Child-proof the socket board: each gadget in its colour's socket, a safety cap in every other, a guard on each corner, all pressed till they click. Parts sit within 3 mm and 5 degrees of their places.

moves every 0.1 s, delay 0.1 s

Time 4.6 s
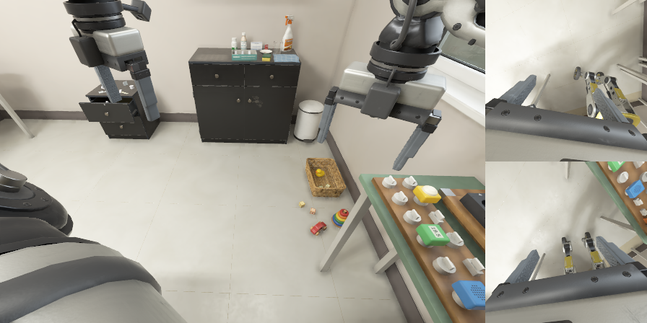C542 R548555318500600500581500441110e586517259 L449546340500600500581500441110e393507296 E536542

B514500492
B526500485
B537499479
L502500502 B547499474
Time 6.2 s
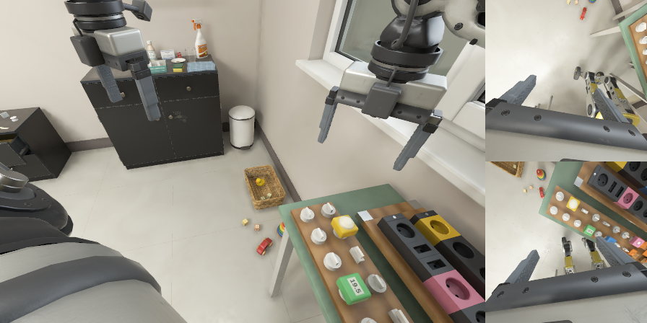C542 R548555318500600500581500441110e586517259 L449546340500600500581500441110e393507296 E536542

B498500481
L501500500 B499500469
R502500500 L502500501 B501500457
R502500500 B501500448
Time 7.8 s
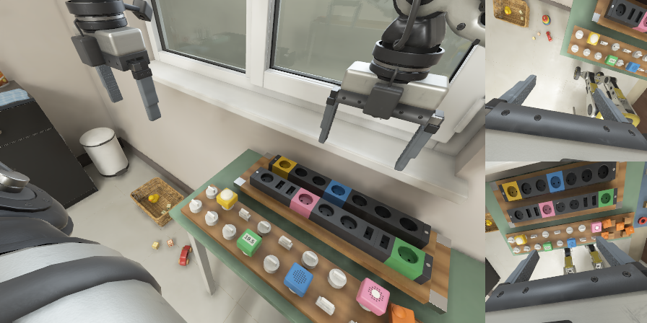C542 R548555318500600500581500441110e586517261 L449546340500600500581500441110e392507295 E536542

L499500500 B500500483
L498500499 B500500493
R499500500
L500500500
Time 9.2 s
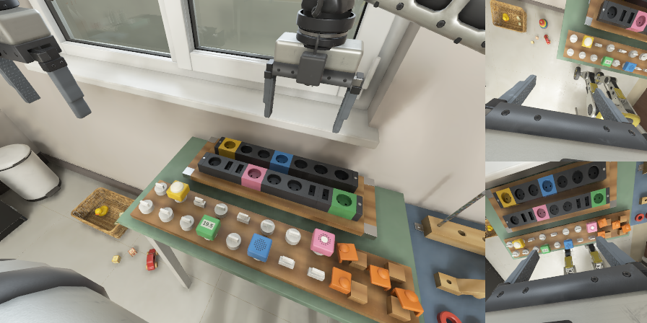C547 R520553330500600500595500468110e573516285 L418544321500600500595500468110e378505263 E519547

E448515
hold
hold
hold
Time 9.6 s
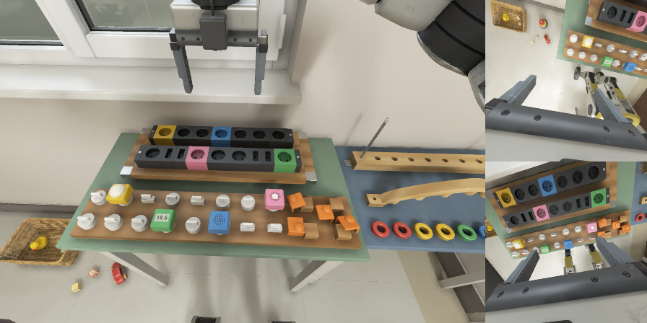C552 R490551332500600500600500496110e555514305 L396542295500600500600500496110e373503229 E502551

hold
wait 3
L499502501
L498507503501498500500
L498513505502497500500e497509500
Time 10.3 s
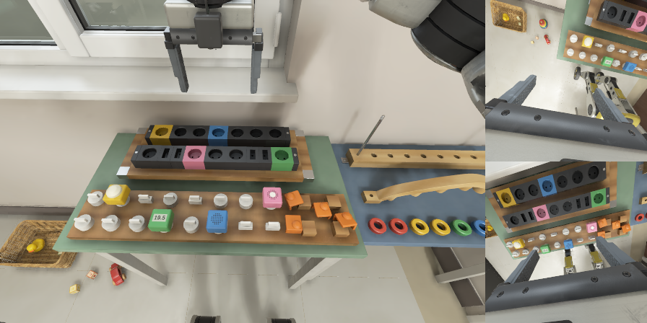C552 R489551332500600500600500497110e554514305 L395543295500600500600500497110e373504228 E502552

L497519507503496501500e496513502
L497525511503496501500e495516504
L499529513504496501500e495517505
L502532515505496501500e496517507
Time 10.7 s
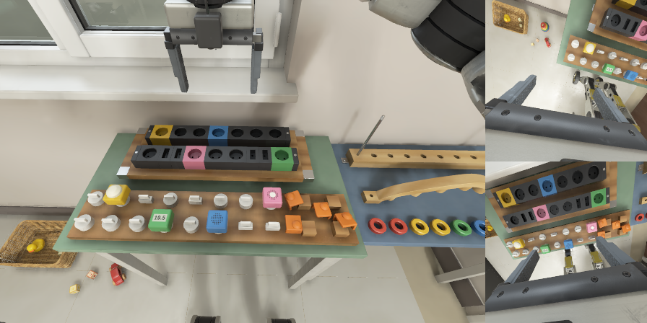C552 R489551332500600500600500497110e554514305 L394551298499600504600501503110e372509228 E502552

L506534517506496501500e496518508
L510535519507498501500e496521510
L514534519508500501500e497521512
L519532519508501501500e497519513
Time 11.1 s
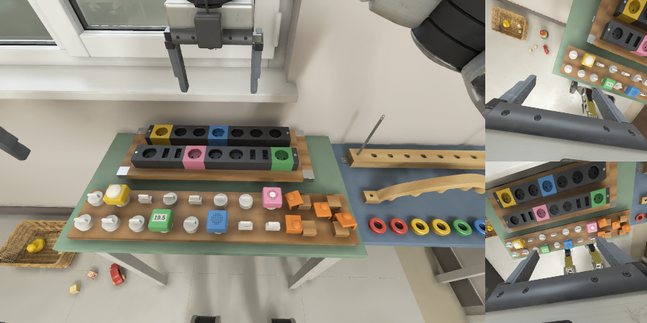C552 R489551332500600500600500497110e554514305 L396566305497599512600502508110e370517232 E502552

L522528519508502500500e498516516
L524525517507503500500e500513515
L524521515507504499500e500510514
L524517512507505499500
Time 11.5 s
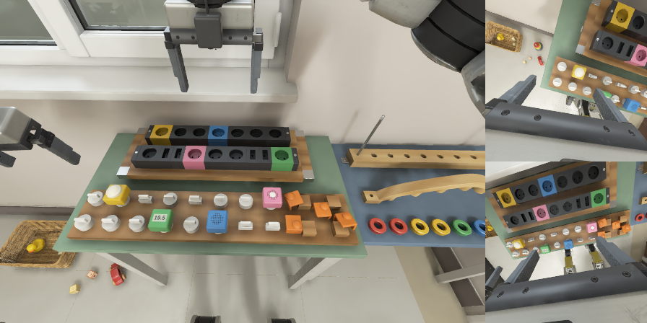C552 R489551332500600500600500497110e554514305 L406579314497597524600502505110e369525239 E502552

L521513509506505499500
L517509507504504499500
L513506505503502500500
L507503502502501500500
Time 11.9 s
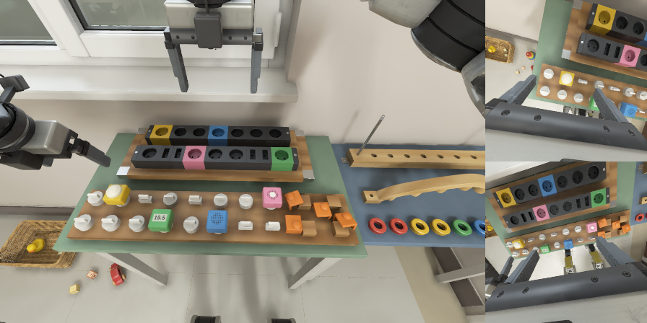C552 R489551332500600500600500497110e554514305 L415585318501595532600500498110e370528244 E502552

L503501501
L500500500
hold
hold
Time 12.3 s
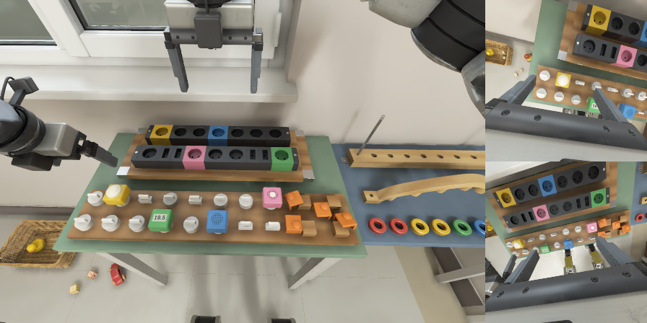C552 R489551332500600500600500497110e554514305 L417586319501594534600500497110e370529245 E502552

R511503495501500500460e515495499 L500513500500501500460
R524507490501500500460e531495498 L500527500500501500460
R535511486501500500460e540501497 L500539500500500500463
R541513483502500500470 L500545500
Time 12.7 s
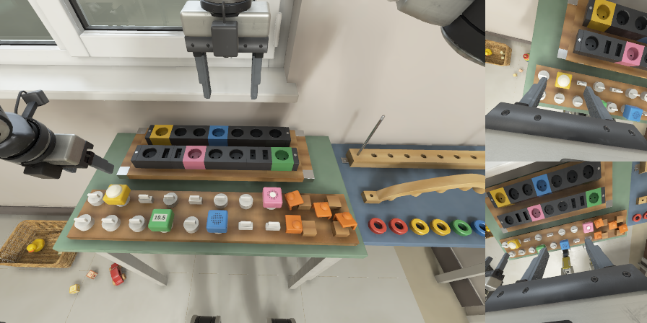C552 R496553329500600501600500497056e561513305 L417594319501594534600500497068e370530246 E502552

R544513481 L500544499
R545513481501500500500 L500536499
R545514481502500500500 L500522500
R545514481 L500509500
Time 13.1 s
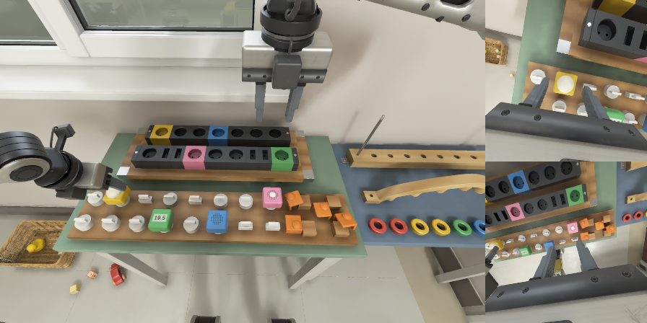C552 R516560321500600505600500497040e582516301 L417612319501594534600500497064e371536248 E502552

R545513481501500499500
R544513482502500499500 L500501500
R544514482502500500500
R545514481502500500500
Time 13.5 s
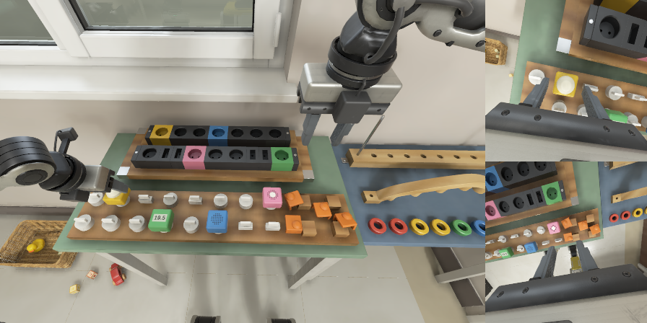C552 R536566313500600508600500497040e602521290 L417613319501594534600500497064e371537249 E502552

R545513481
R544513481501500499500
R544513481502500499500
R544513481
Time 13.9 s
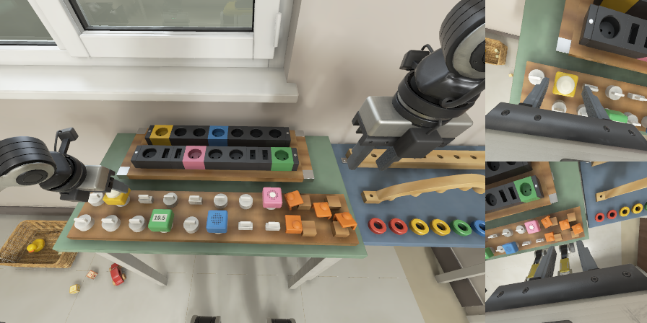C552 R556572304500599511600500497040e619526271 L417613319501594534600500497064e371537249 E502552

R545514481502500500500
R545514482
R545513481502500499500
R545513481502501499500
